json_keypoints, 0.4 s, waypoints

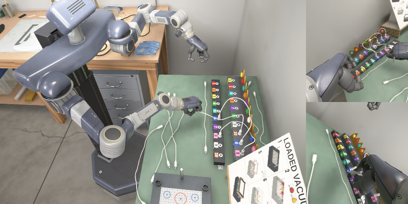R 525 159 112, 39 14 -91, 43 85 32, 2, tips 18 34 107, 19 56 108, 7 45 62, -10 43 56, -22 42 51. L 441 350 259, 4 -25 -97, -99 -17 0, 17, tips 17 -25 106, 17 -69 107, 6 -44 74, -10 -40 66, -22 -39 60. Base. Camera 792 -530 1032, -41 53 -74, 85 51 -11
{"right": {"points": [479.1, 141.9, 221.8, 520.8, 150.1, 109.0, 530.1, 168.4, 115.8], "thumb": [17.9, 33.7, 106.8], "index": [19.3, 55.6, 107.9], "middle": [6.7, 45.1, 62.5], "ring": [-10.0, 42.8, 55.8], "little": [-21.7, 41.5, 51.1]}, "left": {"points": [435.4, 380.0, 375.2, 422.6, 346.6, 259.2, 458.8, 352.7, 259.3], "thumb": [17.1, -24.7, 106.2], "index": [17.0, -69.2, 107.4], "middle": [6.4, -43.6, 74.1], "ring": [-10.0, -40.1, 66.2], "little": [-21.7, -38.7, 59.6]}, "base": [0.0, 0.0, 0.000]}

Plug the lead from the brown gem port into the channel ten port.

{"right": {"points": [509.7, 60.3, 207.3, 594.4, 65.2, 121.8, 595.7, 84.6, 126.5], "thumb": [18.3, 38.7, 103.4], "index": [19.4, 50.1, 105.2], "middle": [6.7, 44.3, 63.2], "ring": [-9.6, 41.7, 56.8], "little": [-21.0, 40.6, 51.9]}, "left": {"points": [435.3, 380.5, 375.8, 422.5, 347.1, 259.8, 458.9, 353.3, 259.9], "thumb": [17.1, -24.6, 106.2], "index": [17.5, -69.2, 107.3], "middle": [5.7, -43.5, 74.5], "ring": [-10.1, -40.1, 65.7], "little": [-21.4, -38.6, 59.6]}, "base": [0.0, 0.0, 0.001]}
